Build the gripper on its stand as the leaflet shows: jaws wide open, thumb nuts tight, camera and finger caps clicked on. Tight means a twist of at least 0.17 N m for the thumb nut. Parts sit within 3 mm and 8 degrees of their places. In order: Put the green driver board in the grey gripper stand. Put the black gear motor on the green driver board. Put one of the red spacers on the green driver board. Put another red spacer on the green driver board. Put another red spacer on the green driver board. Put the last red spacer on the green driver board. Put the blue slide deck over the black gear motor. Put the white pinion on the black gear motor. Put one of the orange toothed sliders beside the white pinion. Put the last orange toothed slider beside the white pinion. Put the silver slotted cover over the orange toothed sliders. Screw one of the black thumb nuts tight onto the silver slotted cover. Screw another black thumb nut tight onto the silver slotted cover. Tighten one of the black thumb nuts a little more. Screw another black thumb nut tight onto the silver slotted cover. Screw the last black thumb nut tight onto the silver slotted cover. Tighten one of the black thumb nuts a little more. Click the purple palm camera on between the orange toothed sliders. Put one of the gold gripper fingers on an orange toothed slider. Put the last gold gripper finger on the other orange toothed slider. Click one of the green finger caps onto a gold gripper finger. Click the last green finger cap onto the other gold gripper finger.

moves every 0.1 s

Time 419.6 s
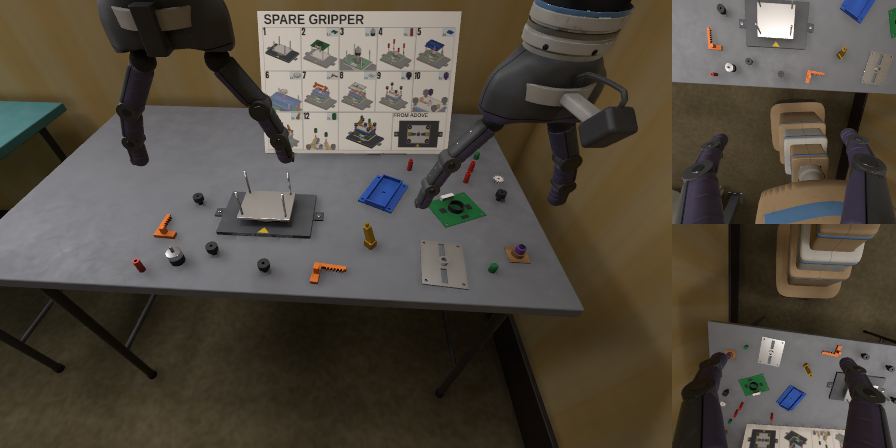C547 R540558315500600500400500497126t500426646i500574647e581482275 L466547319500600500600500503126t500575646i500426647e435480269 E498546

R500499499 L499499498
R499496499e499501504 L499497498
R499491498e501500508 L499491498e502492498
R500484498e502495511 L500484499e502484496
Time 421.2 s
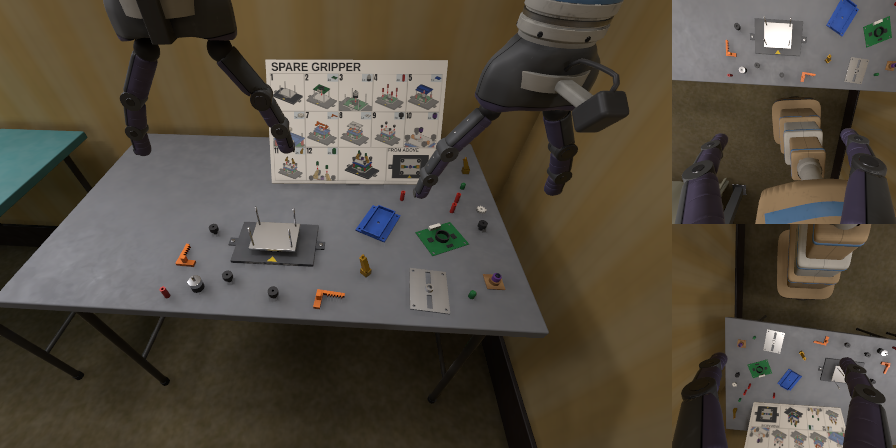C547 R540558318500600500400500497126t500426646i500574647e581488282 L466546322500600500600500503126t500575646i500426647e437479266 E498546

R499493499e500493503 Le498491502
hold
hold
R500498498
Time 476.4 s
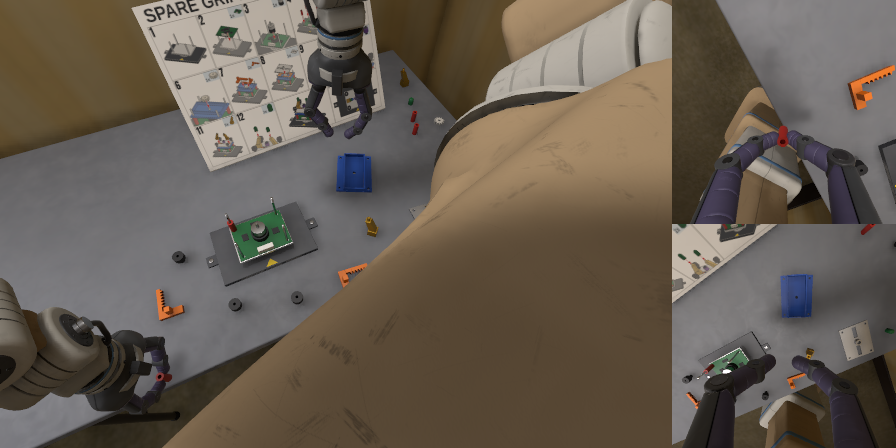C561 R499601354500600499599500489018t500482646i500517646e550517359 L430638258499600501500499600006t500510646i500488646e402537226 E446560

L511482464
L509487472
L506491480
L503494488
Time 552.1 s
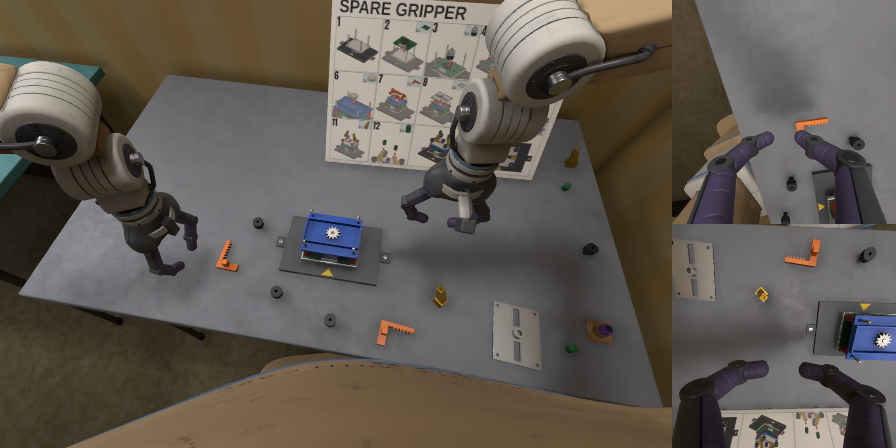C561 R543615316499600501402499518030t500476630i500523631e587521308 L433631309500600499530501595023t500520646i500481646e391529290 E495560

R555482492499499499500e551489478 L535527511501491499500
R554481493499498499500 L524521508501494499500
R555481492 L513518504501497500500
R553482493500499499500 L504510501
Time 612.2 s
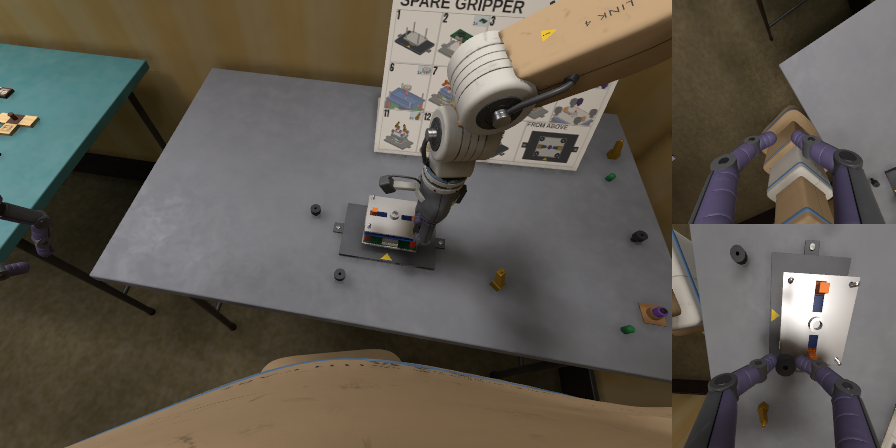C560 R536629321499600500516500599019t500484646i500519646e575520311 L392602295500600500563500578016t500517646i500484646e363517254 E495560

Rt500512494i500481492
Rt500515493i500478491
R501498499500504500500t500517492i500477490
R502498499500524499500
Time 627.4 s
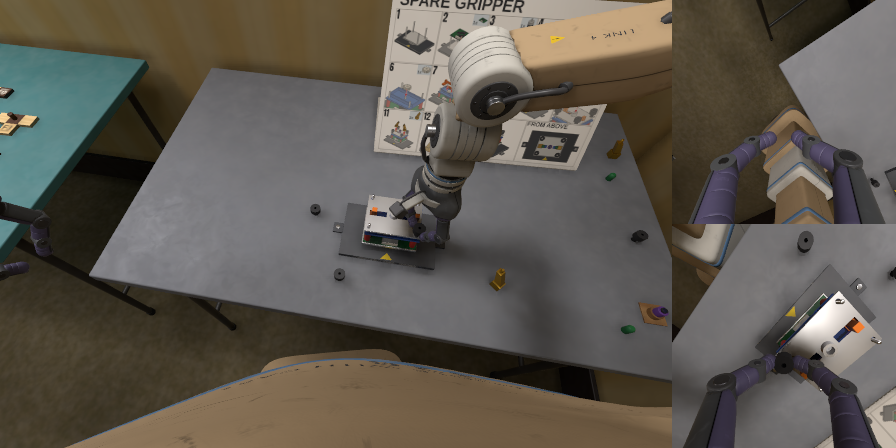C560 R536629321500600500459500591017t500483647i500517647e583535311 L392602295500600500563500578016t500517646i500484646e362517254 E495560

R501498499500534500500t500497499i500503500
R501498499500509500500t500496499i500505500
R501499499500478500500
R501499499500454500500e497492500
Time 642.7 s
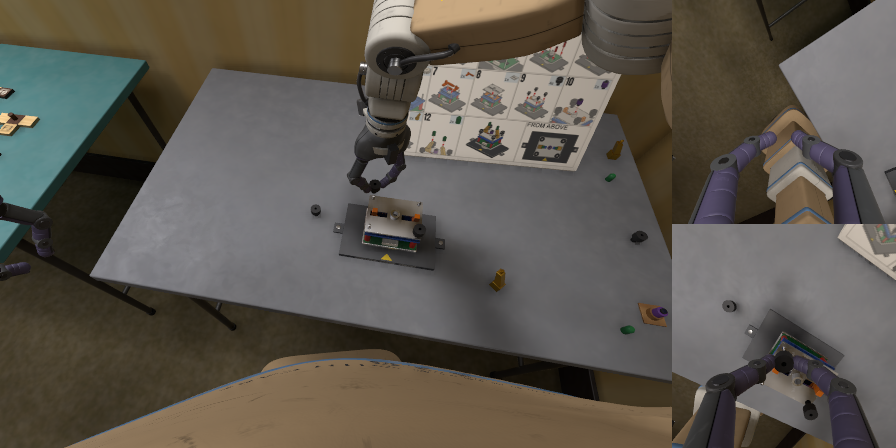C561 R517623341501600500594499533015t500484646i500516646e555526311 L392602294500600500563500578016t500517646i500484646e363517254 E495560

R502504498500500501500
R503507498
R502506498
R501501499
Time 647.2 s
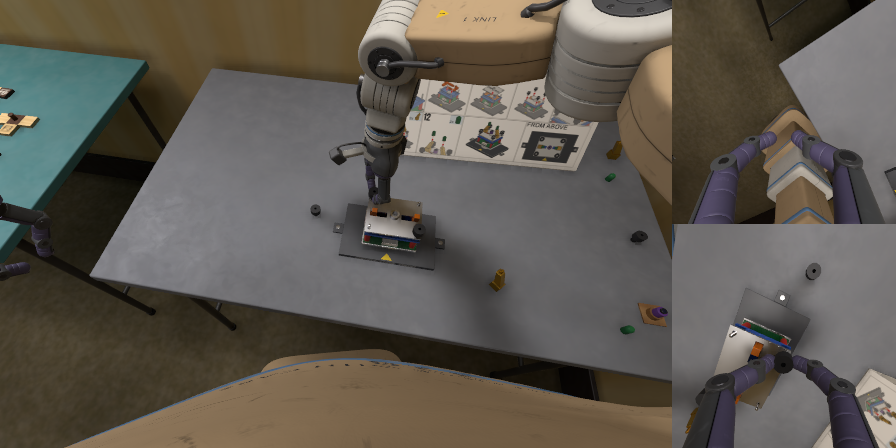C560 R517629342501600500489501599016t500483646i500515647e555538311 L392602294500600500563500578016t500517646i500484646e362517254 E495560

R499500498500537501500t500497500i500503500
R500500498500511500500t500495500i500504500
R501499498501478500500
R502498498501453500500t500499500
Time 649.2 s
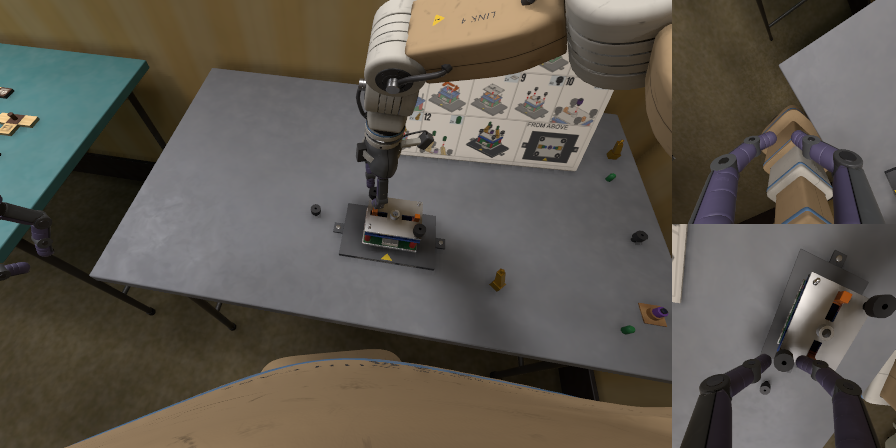C560 R517629341500600500527500404028t500477646i500521647e554530311 L392602294500600500563500578016t500517646i500484646e363517254 E495560

R501499499500438500500e497503500
R501498499500437501500e499501501
R501499498500437500500e498502501
R502498499501438500500e499501500
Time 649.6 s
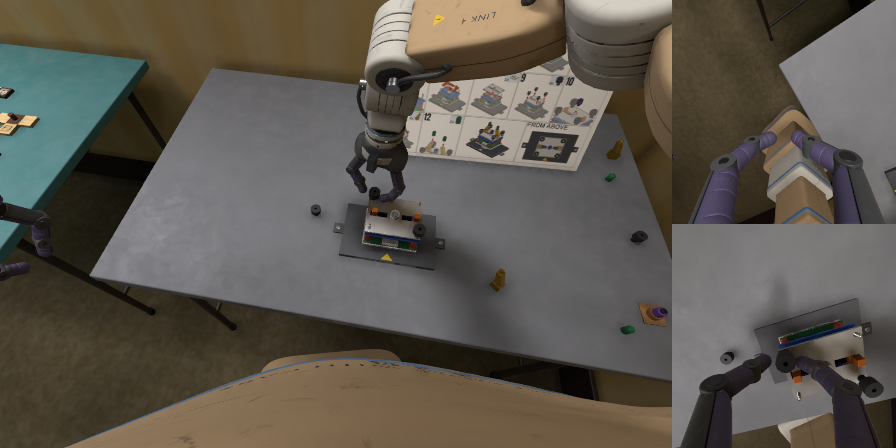C561 R517629342500600500592500460028t500477646i500521647e554530311 L392602294500600500563500578016t500517646i500484646e363517254 E495560

R501499498500438500500e497502501
R501498499500438500500e496500499
R501499499500438500500e496500500
R501499499500438500500t500505500i500494500
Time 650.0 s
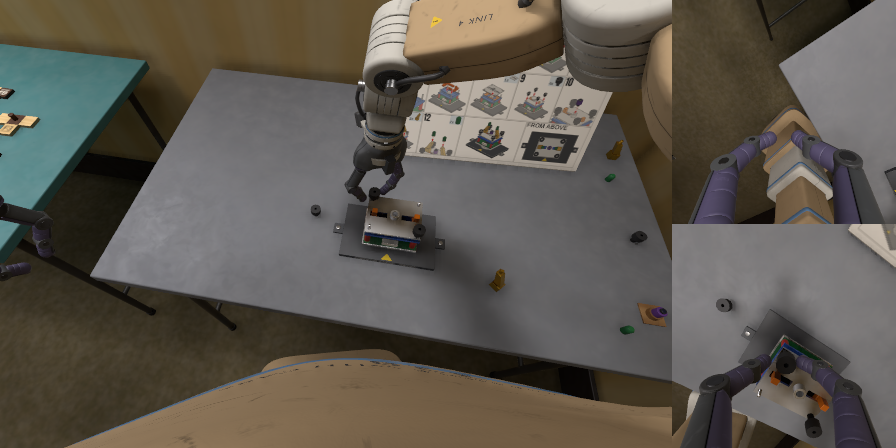C561 R517629342500600500589500545028t500477646i500522647e553530311 L392603294500600500563500578016t500517646i500484646e363517254 E495560

R501499499500437500500
R501498498500443500500t500505500i500494500
R501498498500464501500t500505500i500499499
Rt500501499i500496498
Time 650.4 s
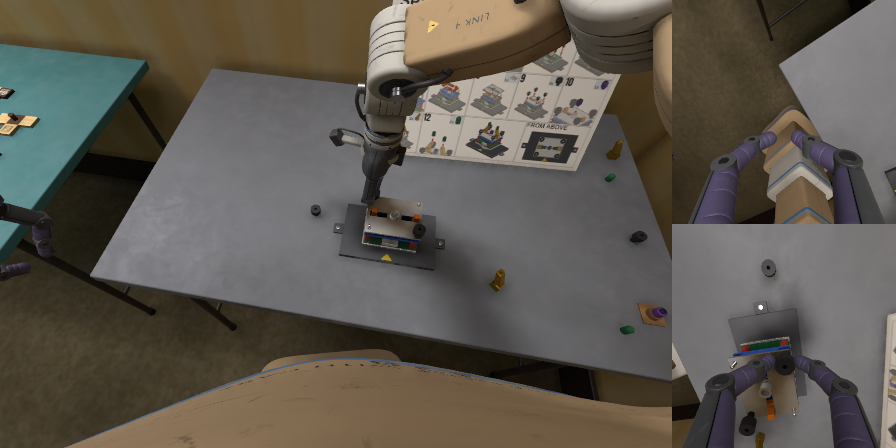C561 R517629341500600500534500594020t500483646i500519648e551526310 L392603294500600500563500578016t500517646i500484646e363517254 E495560

Rt500507497i500486495
R502499499500500500500t500512494i500476490
Rt500517493i500471487
Ri500473487
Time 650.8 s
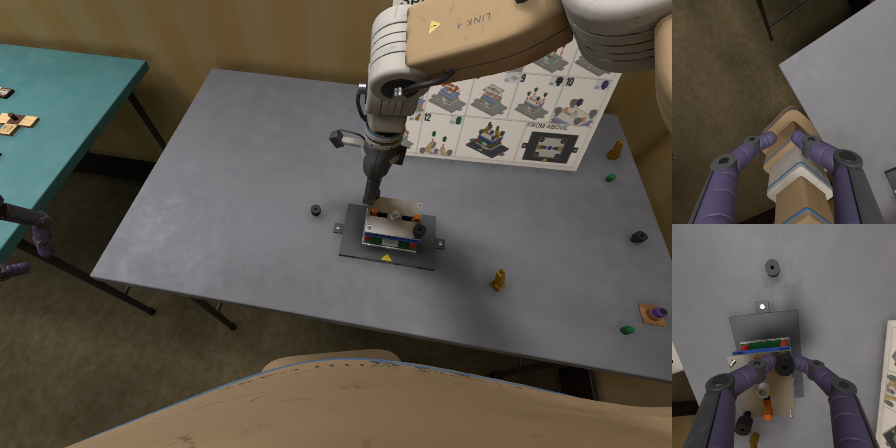C561 R517629341500600500532500595016t500484645i500517647e551526310 L392603294500600500563500578016t500517646i500484646e363517254 E495560

R502498498500504500500
R502498499500525500500t500516493
R502498499500547500500
R503498498500560500500
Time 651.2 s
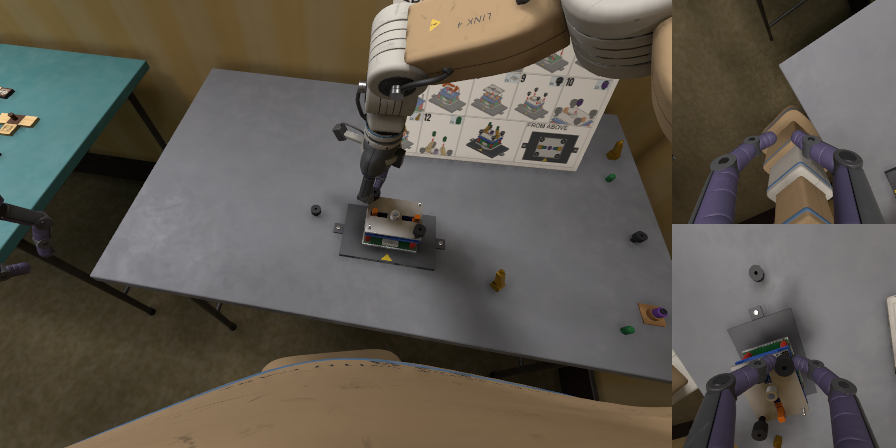C561 R517629342500600500560500580016t500484645i500516647e552528310 L393603294500600500563500578016t500517646i500484646e363517254 E495560

R502498498500563500500
R502498497500562500500
R502498497500562500500
R501498496499561500500
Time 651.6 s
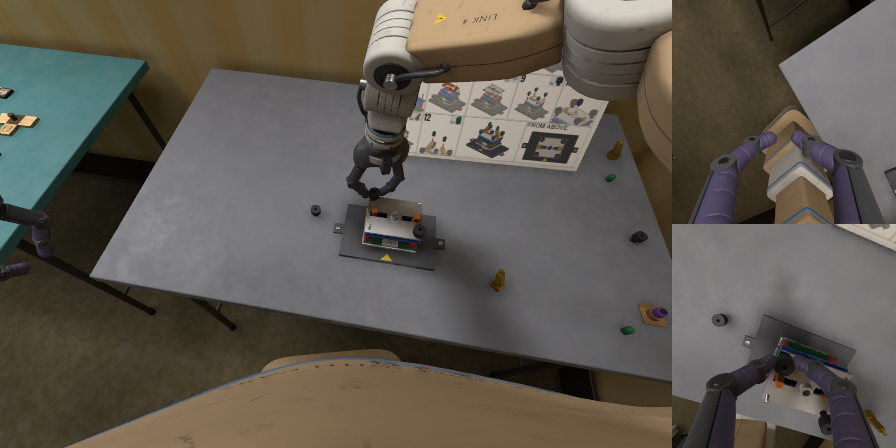C561 R517629342500600500600500505016t500484645i500516647e555533311 L392603294500600500563500578016t500517646i500484646e363517253 E495560

R500498496499563500500
R500498496500563500500
R499498496500561500500e499508499
R499498496500561501500e499503500
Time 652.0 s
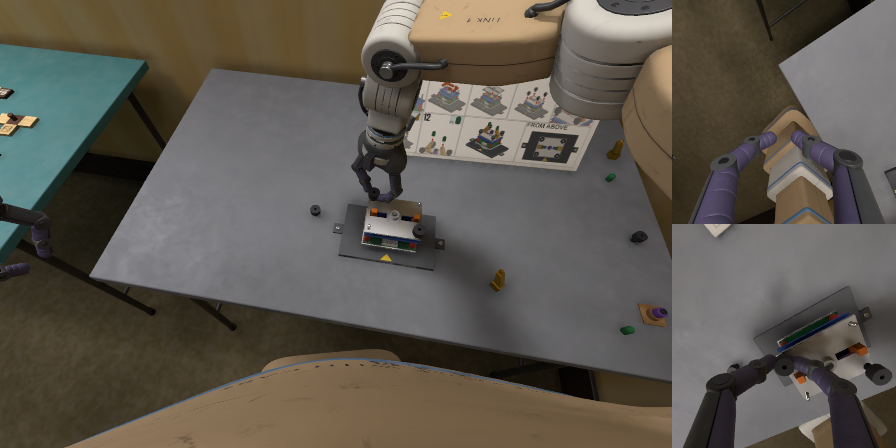C561 R517629342500600500567500426016t500484645i500516647e556537311 L392602294500600500563500578016t500517646i500484646e362517253 E495560

R498498497500562501500e498503499
R498498497500561501500e496500500
R498498497500561500500
R497497498500562500500e495502498
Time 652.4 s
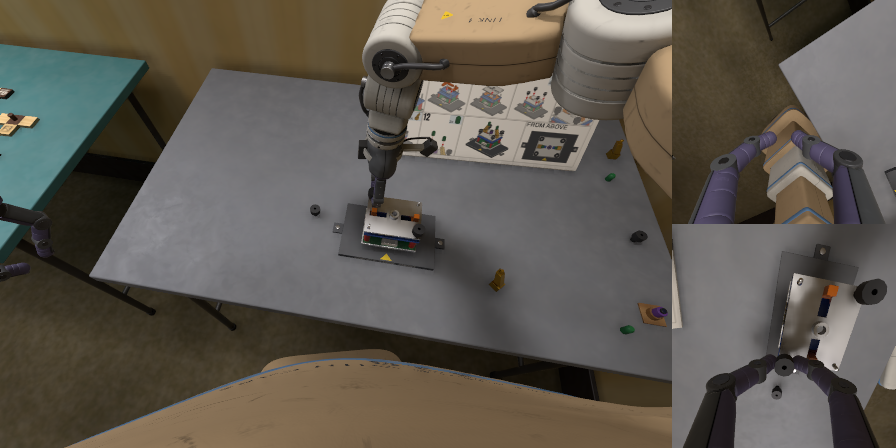C561 R517629342501600500485500401016t500484646i500516647e556538312 L392602294500600500563500578016t500517646i500484646e362517254 E495560

R497497499500562501500e496499499
R497498499501561501500e496496499
R497497500501562501500
R498497500501562501500e497501500
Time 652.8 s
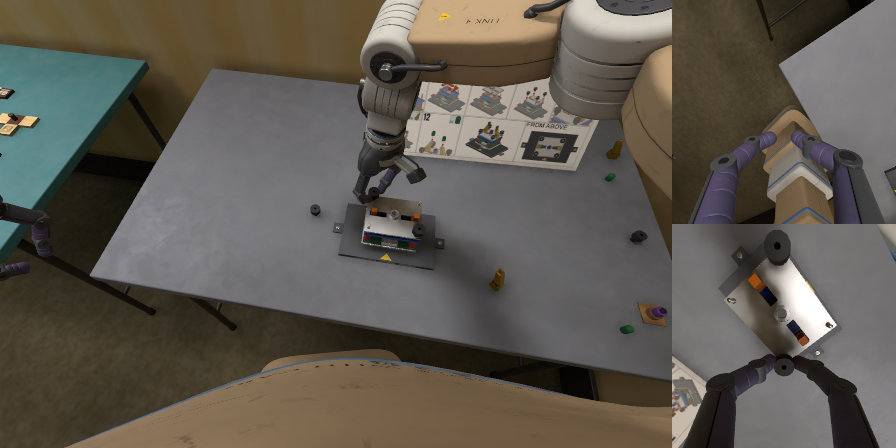C560 R517629341501600500415501447016t500484646i500516646e556538312 L392602295500600500563500578016t500517646i500484646e362517254 E495560

R498498501500563501500e496499499
R499497501500562501500t500517492i500475488e496497500
R500497501501561500500e497499499
R500497501501562500500e498502499
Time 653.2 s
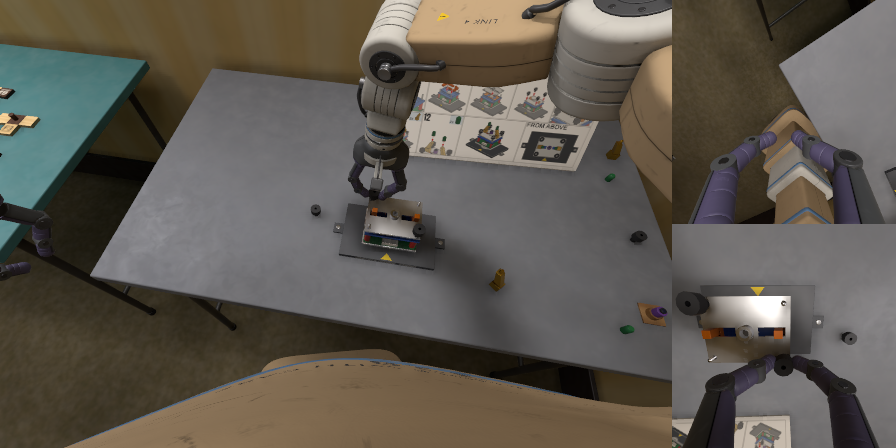C560 R517630341501600499405501532016t500483646i500515646e555538312 L392603295500600500563500578016t500517646i500484646e363517254 E495560

R501497501501562500500e497500500
R501497501501562500500e497499499
R502497501501563500500t500513494i500481492
R502497500501562500500t500505499i500493498e500507499
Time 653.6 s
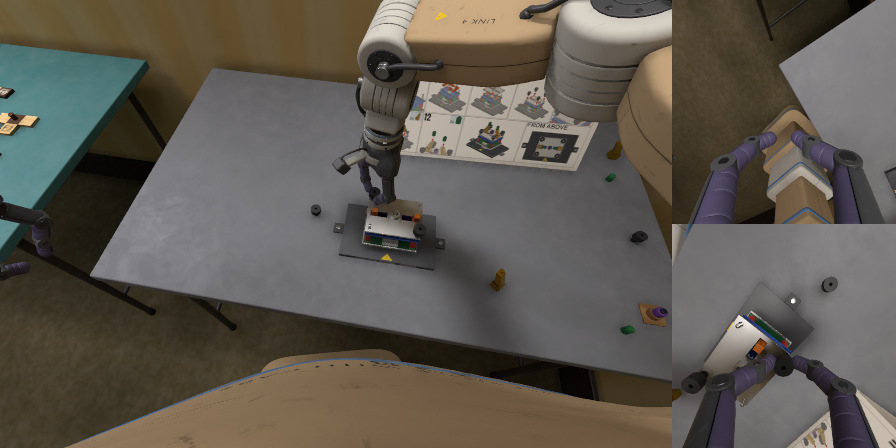C560 R517629341501600499464501593016t500483646i500516646e556538311 L392602295500600500563500578016t500517646i500484646e363517254 E495560

R502498500501558500500t500499500i500501500
R502498499500536500500t500497500i500503500
R502498498500510500500t500496499i500504499
R502498498500479500500
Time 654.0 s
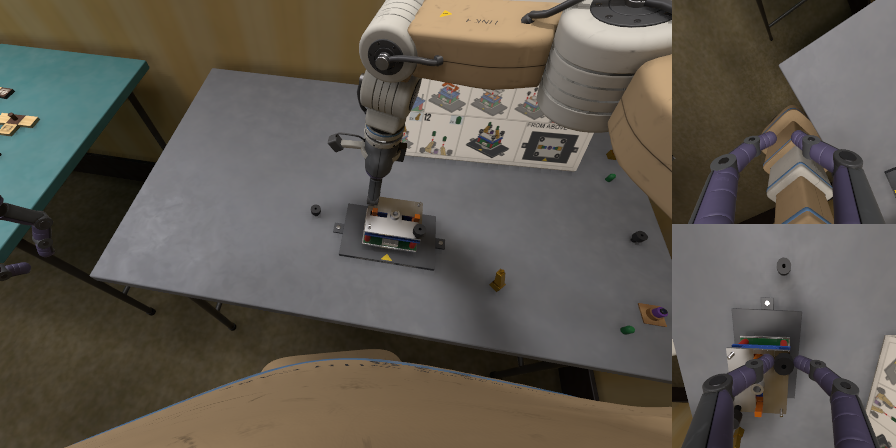C561 R517629342501600499517501599023t500480646i500519647e556541311 L392602294500600500563500578016t500517646i500484646e363517254 E495560

R501498499500455500500t500499500
R501499499500442501500i500502500e497489500
R501499498500441501500t500500501
R502498498500441500500
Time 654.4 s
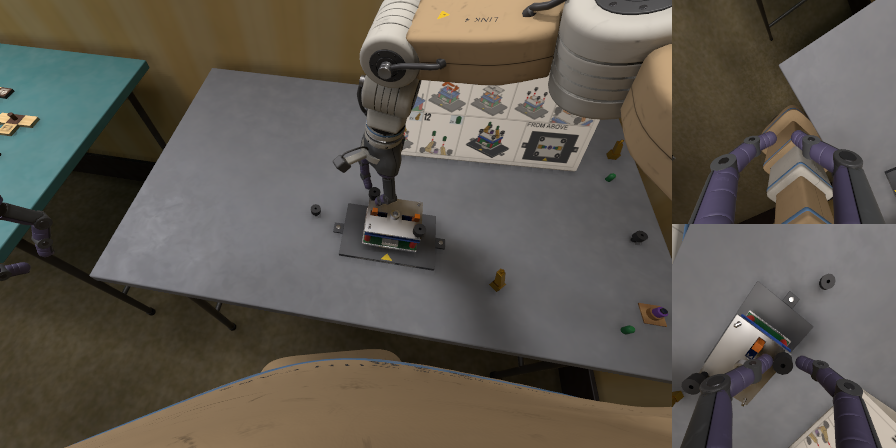C561 R517629342500600500448500585026t500479646i500521646e556536311 L392602294500600500563500578016t500517646i500484646e363517254 E495560

R501498499500440500500t500499500
R501498499500439500500e493488498
R501499498500439500500
R501498498500440500500
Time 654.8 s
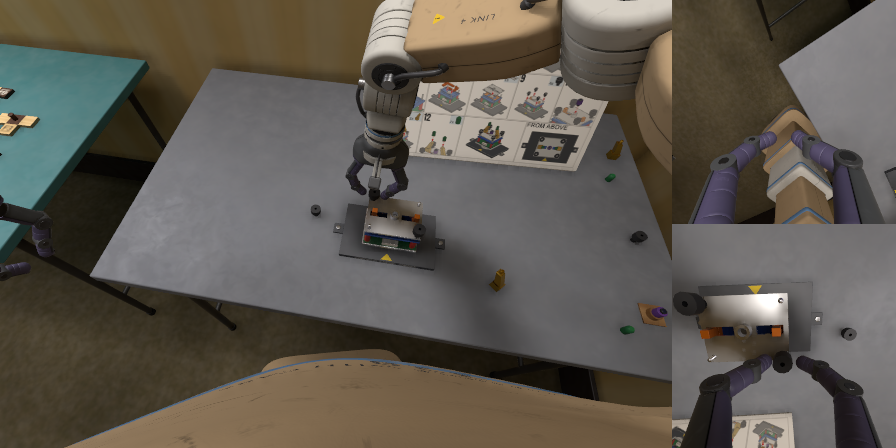C561 R517629342501600500401501514027t500478646i500522646e554532311 L392603294500600500563500578016t500517646i500484646e363517254 E495560

R501499498500442500500e496496499
R501499499500440500500e497500500
R502499499500440500500
R502498499500441500500e499500501
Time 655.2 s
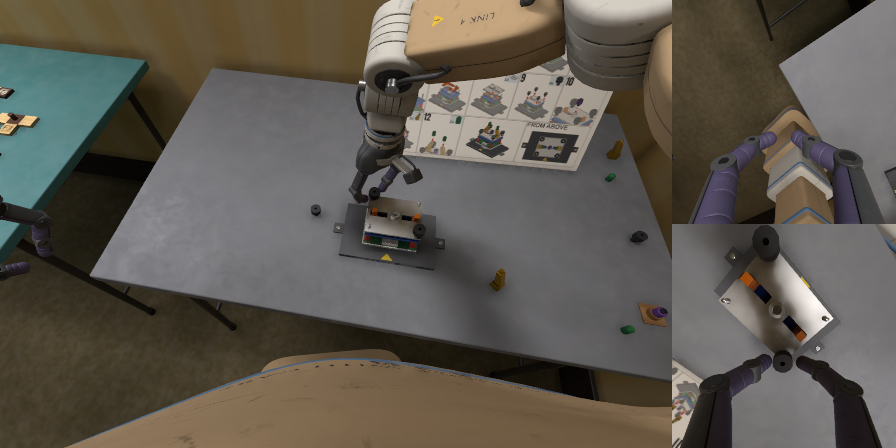C561 R517629342500600500424500435027t500478646i500522646e553529311 L392602294500600500563500578016t500517646i500484646e363517254 E495560

R501498499500441500500e499503501
R501499499500440500500e499504501
R501499498500440500500e498501500
R501499498500440500500e498502500
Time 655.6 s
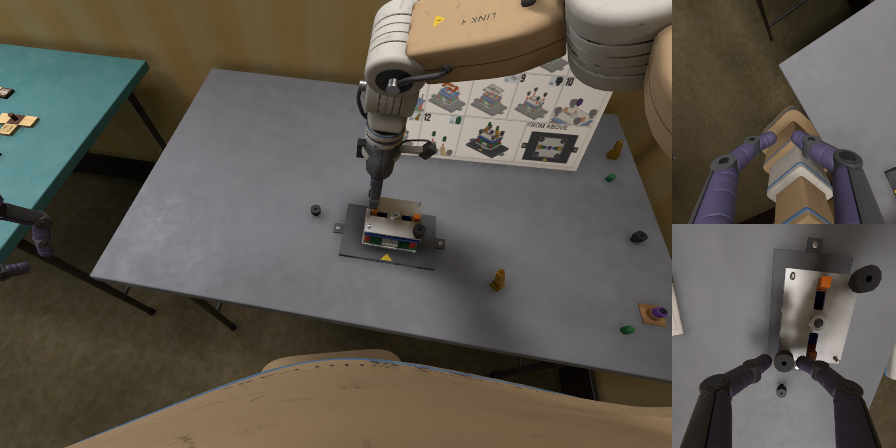C561 R517629342500600500498500400027t500478646i500522646e554530311 L392602294500600500563500578016t500517646i500484646e363517254 E495560

R501498499500440500500e498502501
R501498499500440500500e497501500
R501499499500441500500e497501501
R501499499500441500500e497501501
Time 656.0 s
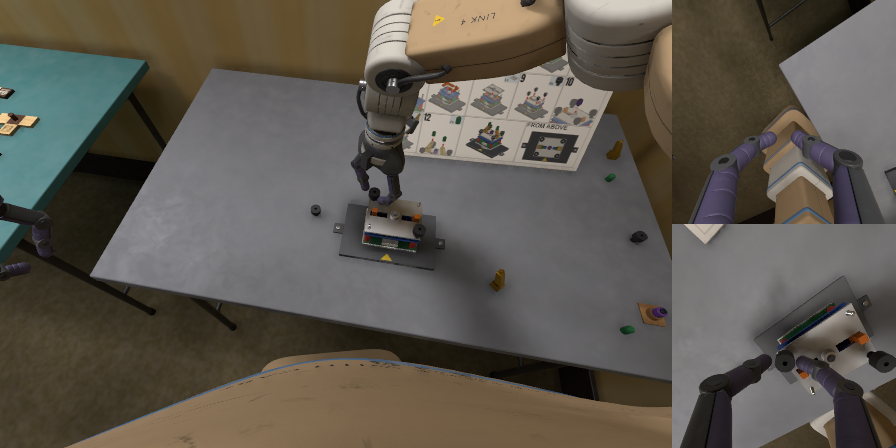C561 R517629342500600500574500433027t500478646i500522646e554530311 L392602294500600500563500578016t500517646i500484646e363517254 E495560

R502499499500440500500t500505500i500496500e498503500
R502498499500440500500e498502501
R501498499500445500500t500505500i500496500e497502501
R501499499500465500500t500505500i500501500
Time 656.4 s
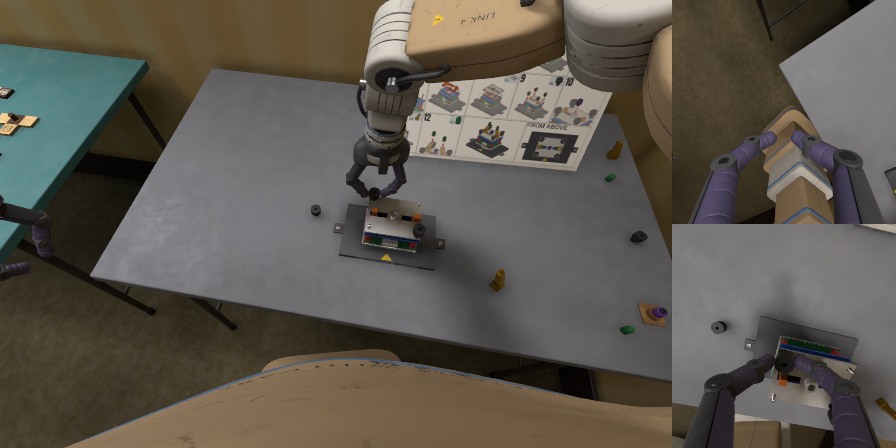C561 R517629342500600500599500511021t500482646i500519647e553530311 L392602294500600500563500578016t500517646i500484646e363517254 E495560

Rt500505498i500492497
Rt500510495i500482493
Rt500515492i500475489
Rt500515493
Rt500516493i500477490
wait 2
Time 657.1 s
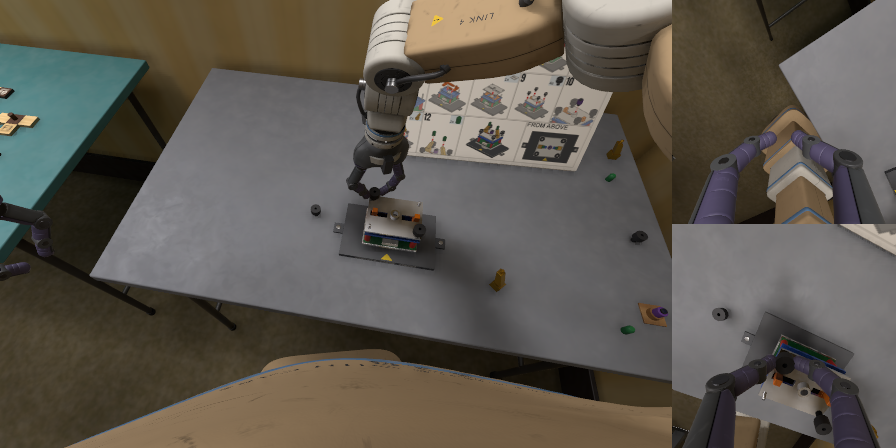C561 R517629342500600500598500522016t500485645i500517646e553530311 L392602294500600500563500578016t500517646i500484646e363517254 E495560

hold
R501497498
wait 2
R501498498500524501500
R502498498500547501500
R502498498500558500500
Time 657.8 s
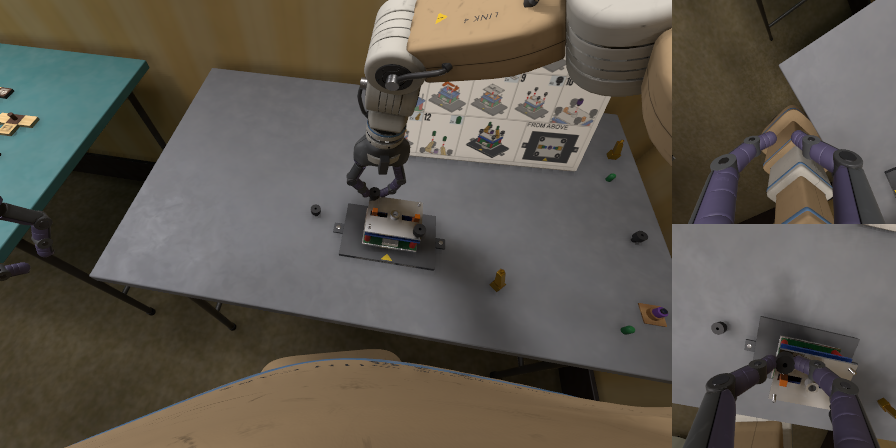C561 R517629342499600500600500491016t500485645i500517646e555532311 L392602294500600500563500578016t500517646i500484646e363517254 E495560

R502497498500560500500
R501498498500560500500
R501498498500559500500
R501497498500559500500e499507499
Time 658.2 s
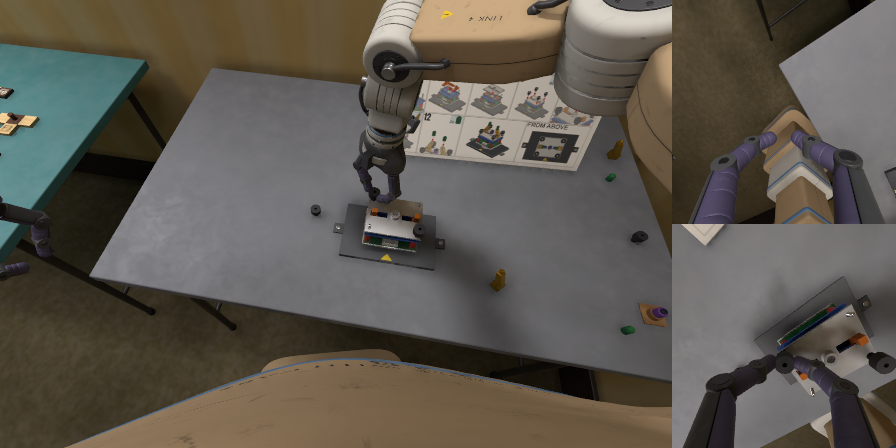C561 R517629342500600500558500418016t500485645i500517646e557537311 L392602294500600500563500578016t500517646i500484646e363517254 E495560

R501498498500559500500e497501499
R501498498500559500500e497500499
R500497498500560500500e496500499
R500497498500559500500e495498499
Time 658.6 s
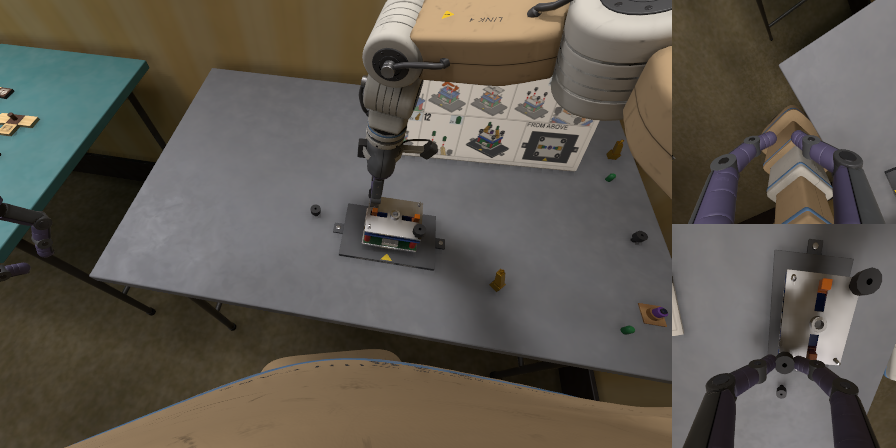C561 R517629342500600500478500403016t500484645i500516646e557537311 L392602294500600500563500578016t500517646i500484646e362517254 E495560

R500497498500559500500
R500498498500560500500e497501498
R500498498500560500500e496498499
R500497499500560500500e496498499
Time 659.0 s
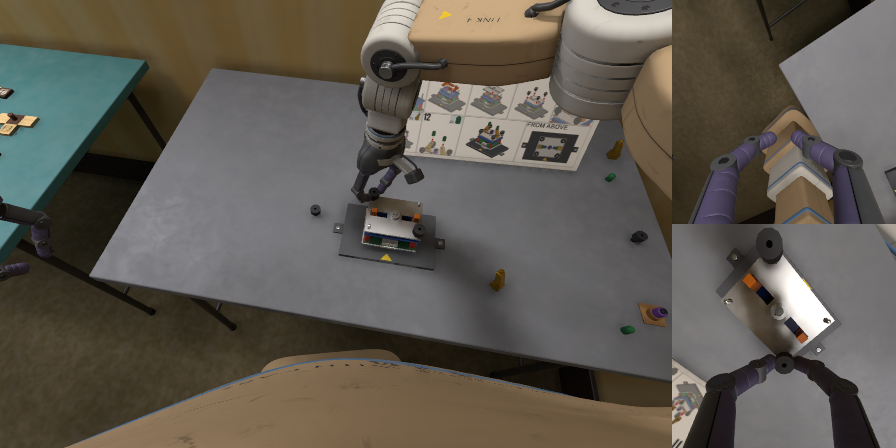C561 R517629341501600500412500452016t500484645i500516646e556537311 L392602294500600500563500578016t500517646i500484646e362517254 E495560

R500497499500559500500e497502498
R500497499501559501500e499501500
R501498499501559500500e497499499
R501497499500560500500e496498499
